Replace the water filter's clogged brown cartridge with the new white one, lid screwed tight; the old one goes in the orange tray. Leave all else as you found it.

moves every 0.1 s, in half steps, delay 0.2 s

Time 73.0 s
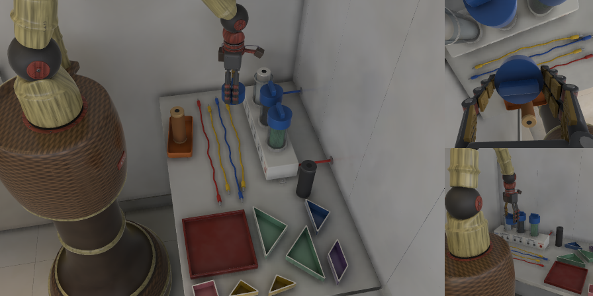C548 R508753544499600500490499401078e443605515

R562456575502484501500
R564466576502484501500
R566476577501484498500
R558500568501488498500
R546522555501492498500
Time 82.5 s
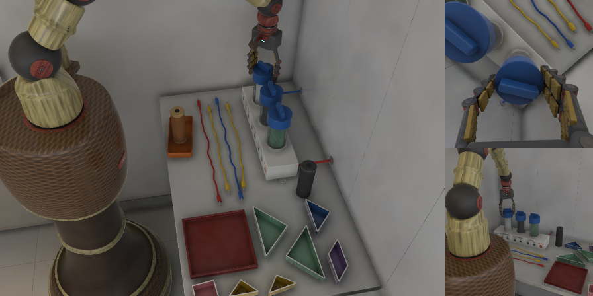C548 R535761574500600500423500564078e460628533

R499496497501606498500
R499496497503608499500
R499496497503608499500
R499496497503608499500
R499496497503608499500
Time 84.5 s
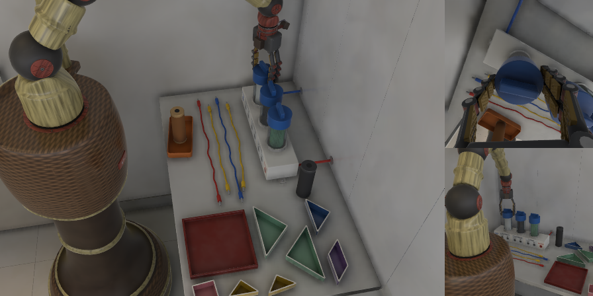C548 R535762575499600501566501425078e460628532

hold
hold
R496496499500500500500
hold
hold
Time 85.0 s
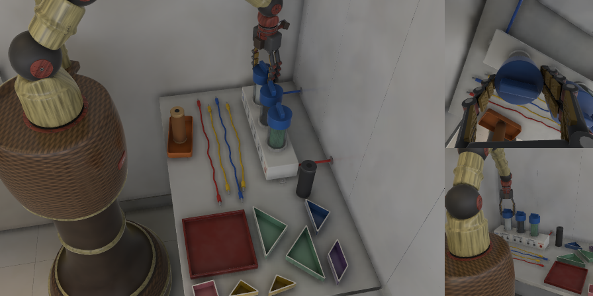C548 R535762575499600501565501424078e461628533

hold
R497496497500500500510
hold
hold
hold
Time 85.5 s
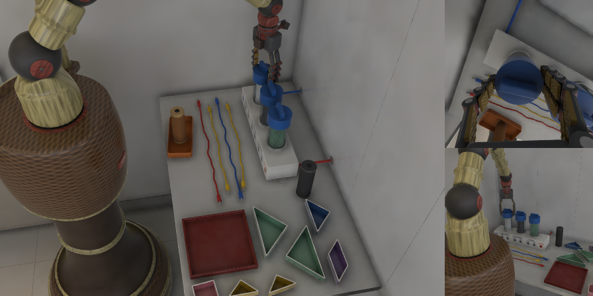C548 R535762575499600501565501424078e461628533

R498496499
hold
hold
R497496497499468497500
R495494496499424497500
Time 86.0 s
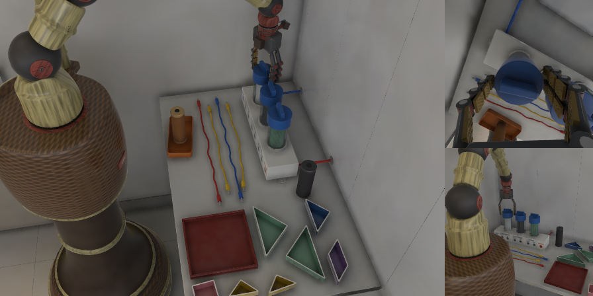C548 R535762575499600501565501424088e461628533

R495494496498396499500
R495494496498388499500
R497496497498388499500
R499496497500388500500
R499496497499388502500
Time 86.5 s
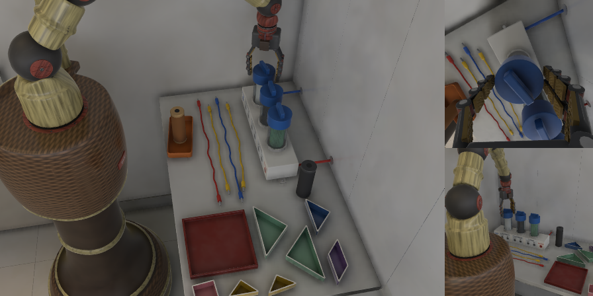C548 R535761574500600500598500479088e460628533

R497494497500388500500
R496496499498388499500
R496496499498388499500
R496496499500388500500
R499496497500388500500
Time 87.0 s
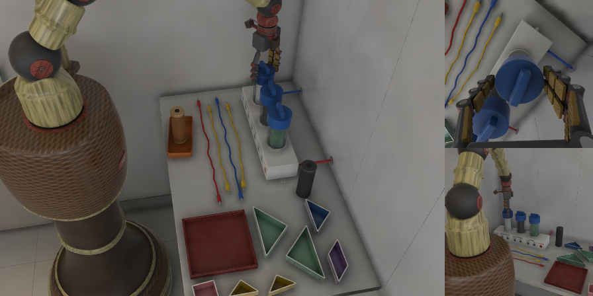C548 R535761574500600500561500579088e460627533

R499496497500388500500
R496496499498388499500
R496496499498388499500
R496496499498388499500
R499496497500388500500
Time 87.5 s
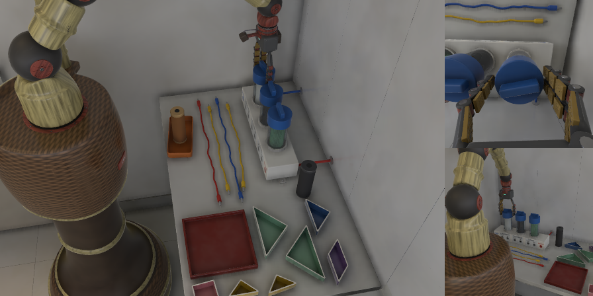C548 R535761574500600500465500594088e460628533

R497496497500388500500
R497496497500416500500
R496496499500458500500
hold
hold
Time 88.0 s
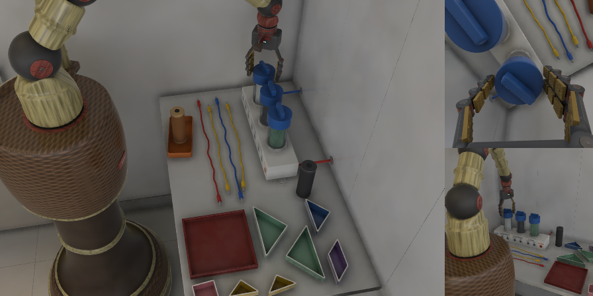C548 R535761574500600500406500533088e460627533

R498496499500502500480
hold
hold
hold
R497494497
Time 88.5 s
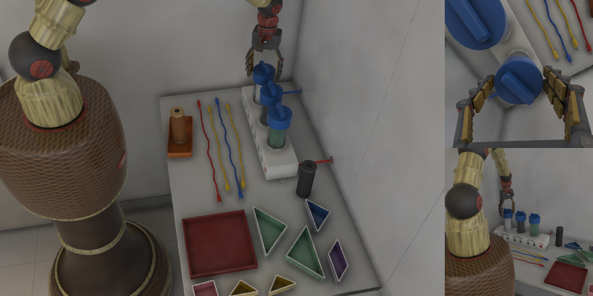C548 R535762575499600500405499532087e461628533

hold
hold
hold
hold
R496496499500528500500
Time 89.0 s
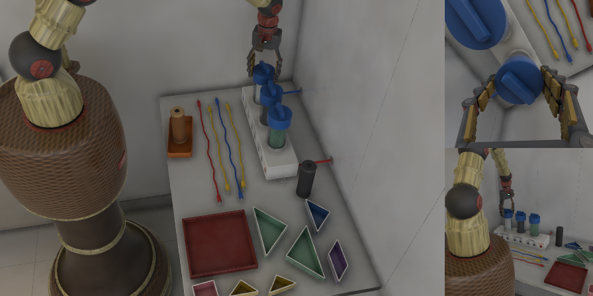C548 R535762574500600500405499532078e461628533

R496496499500572500500
R496496499500600500500
R496496499500610500500
R497496497501610498500
R497496497501610498500
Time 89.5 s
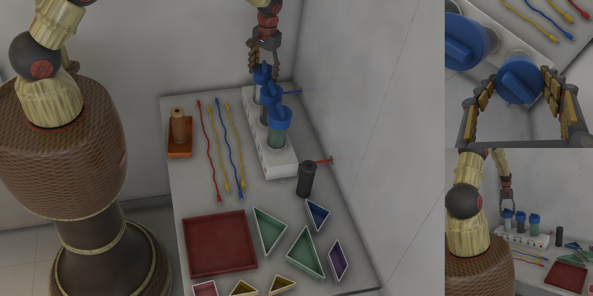C548 R535762574500600500434500575078e461628533

R497496497501610498500
R497496497502612501500
R497496497503612499500
R497496497503610499500
R497496497503610499500
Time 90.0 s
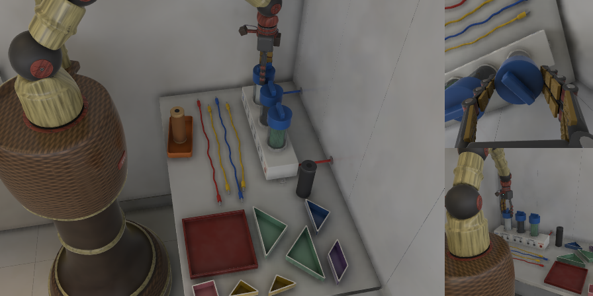C548 R535762575500600500528500596078e460628533

R497496497503612499500
R497496497503612499500
R497496497503610499500
R497496497501604496500
R497496497501592498500
